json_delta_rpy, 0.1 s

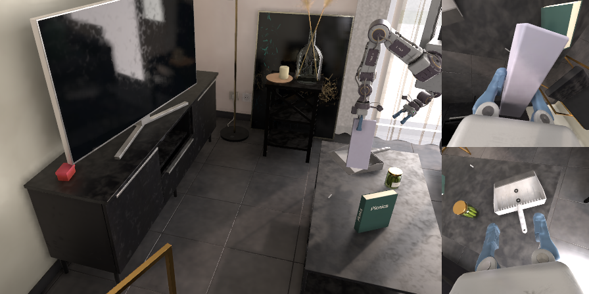R 157 -154 653, 46 58 -67, 78 -62 0, 58. L 235 341 788, -10 24 -96, -38 89 26, 29. Base. Camera -217 1998 1648, 53 -67 -52, -79 -61 -1

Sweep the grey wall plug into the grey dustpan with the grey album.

{"right": {"position": {"x": 0.3, "y": -0.3, "z": -7.3}}, "left": {"position": {"x": 0.1, "y": -0.1, "z": -7.9}, "grip": 0.00}}
